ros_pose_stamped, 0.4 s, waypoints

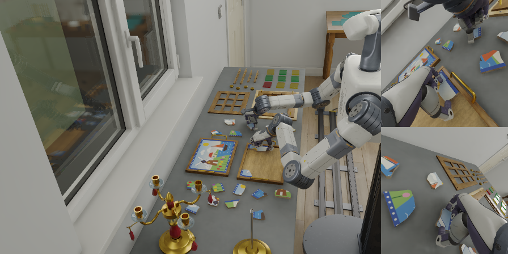R 540 -330 5, 0 0 -100, 56 -83 0, 30, tips 15 16 108, 16 78 109, 6 45 63, -10 42 56, -22 42 51. L 460 -118 14, 0 -2 -100, -96 27 0, 33, tips 15 -14 110, 15 -79 110, 6 -45 63, -10 -43 56, -22 -42 51. Base. Camera 313 1415 1126, 27 -81 -53, -96 -26 -9
right_pose: {position: {x: 0.5405, y: -0.3299, z: 0.0047}, orientation: {x: -0.956, y: -0.294, z: -0.001, w: 0.000}}
right_gripper: {position: 0.0303}
right_thumb: {thumb_x: 0.0150, thumb_y: 0.0159, thumb_z: 0.1081}
right_index: {index_x: 0.0161, index_y: 0.0778, index_z: 0.1087}
right_middle: {middle_x: 0.0063, middle_y: 0.0446, middle_z: 0.0632}
right_ring: {ring_x: -0.0104, ring_y: 0.0425, ring_z: 0.0559}
right_little: {little_x: -0.0221, little_y: 0.0418, little_z: 0.0511}
left_pose: {position: {x: 0.4599, y: -0.1185, z: 0.0137}, orientation: {x: 0.602, y: -0.798, z: 0.008, w: 0.006}}
left_gripper: {position: 0.0330}
left_thumb: {thumb_x: 0.0154, thumb_y: -0.0139, thumb_z: 0.1099}
left_index: {index_x: 0.0155, index_y: -0.0789, index_z: 0.1097}
left_middle: {middle_x: 0.0063, middle_y: -0.0450, middle_z: 0.0633}
left_ring: {ring_x: -0.0103, ring_y: -0.0427, ring_z: 0.0562}
left_little: {little_x: -0.0221, little_y: -0.0418, little_z: 0.0512}
base: {forward: 0.0000, left: 0.0000, turn_left: 0.000}

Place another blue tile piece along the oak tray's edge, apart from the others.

right_pose: {position: {x: 0.5409, y: -0.3301, z: 0.0143}, orientation: {x: -0.956, y: -0.294, z: -0.001, w: 0.001}}
right_gripper: {position: 0.0150}
right_thumb: {thumb_x: 0.0164, thumb_y: 0.0279, thumb_z: 0.1058}
right_index: {index_x: 0.0177, index_y: 0.0660, index_z: 0.1055}
right_middle: {middle_x: 0.0063, middle_y: 0.0448, middle_z: 0.0639}
right_ring: {ring_x: -0.0106, ring_y: 0.0427, ring_z: 0.0556}
right_little: {little_x: -0.0217, little_y: 0.0418, little_z: 0.0511}
left_pose: {position: {x: 0.4603, y: -0.1189, z: 0.0229}, orientation: {x: 0.602, y: -0.798, z: 0.007, w: 0.006}}
left_gripper: {position: 0.0339}
left_thumb: {thumb_x: 0.0155, thumb_y: -0.0133, thumb_z: 0.1089}
left_index: {index_x: 0.0150, index_y: -0.0800, index_z: 0.1103}
left_middle: {middle_x: 0.0063, middle_y: -0.0438, middle_z: 0.0699}
left_ring: {ring_x: -0.0103, ring_y: -0.0410, ring_z: 0.0615}
left_little: {little_x: -0.0223, little_y: -0.0411, little_z: 0.0550}
